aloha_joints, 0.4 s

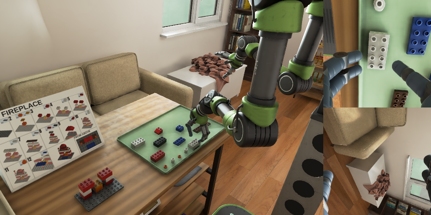R joints 25 -5 115 0 -89 -13, 538 -410 269, 83 -23 -50, 51 -4 86, 126, tips 0 -75 146, 12 74 147, -12 74 147. L joints -41 -13 95 -31 -54 -127, 365 38 56, -1 0 -100, 100 1 -1, 43, tips 0 31 146, 12 -30 146, -12 -29 146. Torso joints 747. Base. Camera -146 858 751, 58 -64 -50, -72 -69 4
[-0.709, -0.235, 1.663, -0.548, -0.949, -2.208, 0.34, 0.000, 0.031, 0.146, 0.012, -0.030, 0.146, -0.012, -0.029, 0.146, 0.432, -0.095, 2.011, -0.002, -1.561, -0.227, 1.00, 0.000, -0.075, 0.146, 0.012, 0.074, 0.147, -0.012, 0.074, 0.147, 0.747, 0.000, 0.000, 0.000]

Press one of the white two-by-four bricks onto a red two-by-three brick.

[-0.701, -0.205, 1.549, -0.579, -0.873, -2.159, 0.21, 0.000, 0.023, 0.144, 0.012, -0.024, 0.145, -0.012, -0.024, 0.145, 0.432, -0.095, 2.012, -0.002, -1.561, -0.227, 1.00, 0.000, -0.075, 0.146, 0.012, 0.074, 0.147, -0.012, 0.074, 0.147, 0.747, 0.000, 0.000, 0.000]
